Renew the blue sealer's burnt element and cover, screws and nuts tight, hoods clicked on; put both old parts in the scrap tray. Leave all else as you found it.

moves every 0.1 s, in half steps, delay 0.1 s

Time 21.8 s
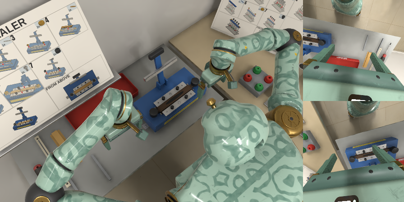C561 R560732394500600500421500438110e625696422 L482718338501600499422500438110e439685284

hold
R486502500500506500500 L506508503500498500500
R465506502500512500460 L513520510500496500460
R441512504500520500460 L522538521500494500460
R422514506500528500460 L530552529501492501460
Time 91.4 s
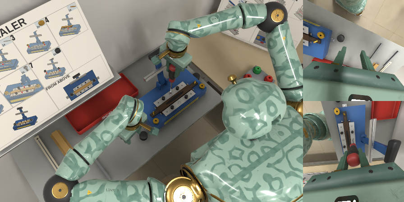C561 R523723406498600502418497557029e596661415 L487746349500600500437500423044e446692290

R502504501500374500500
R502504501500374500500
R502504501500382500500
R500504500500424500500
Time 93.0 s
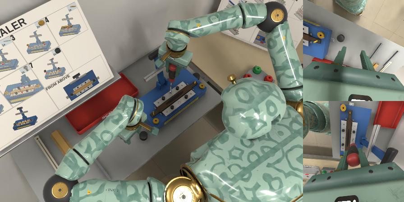C561 R523723406499600502418498558029e596661415 L487746349500600500437500423044e446692290

R502498501502624501500
R502498501500624500500e495488488
R500500500500624500500
R500498500502624501500
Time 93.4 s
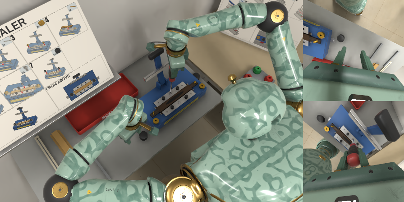C561 R523723406500600502494498600029e595659413 L487746349500600500437500423044e446692290

R502498501503624500500
R502498501500624500500
R503500500500624500500
R503500500500622500500e500490490
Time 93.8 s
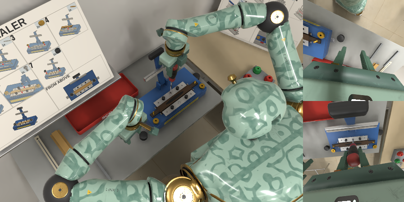C561 R523723407502600501575498566029e594657411 L487746349500600500437500423044e446692290

R503498500500622500500
R501498498501624498500
R503498497501624498500
R503498497500624500500e503484484
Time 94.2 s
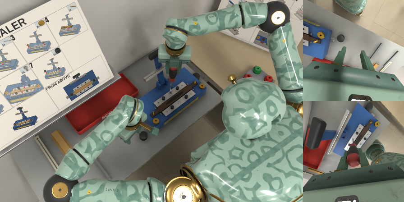C561 R524723407502600500599498483029e594655409 L487746349500600500437500423044e446692290

R503498497500624500500
R501500498500624500500
R501500498500616500500
R501502498500574500500
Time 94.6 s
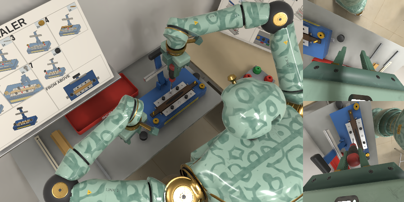C561 R524723406500600499549499413029e595652406 L487746349500600500437500423044e446692290

R501506498500520500500
R501506498500454500500
R500506500498404499500
R500504503497380500500
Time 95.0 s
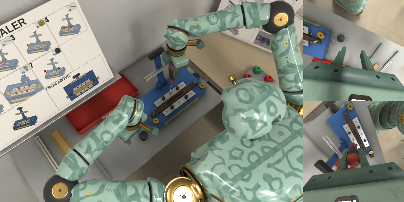C561 R524723406500600500550499413029e595652405 L487746349500600500437500423044e446692290

R502504501497376500500
R501504498499374502500e500512513
R500504500500374500500
R500504500498374499500
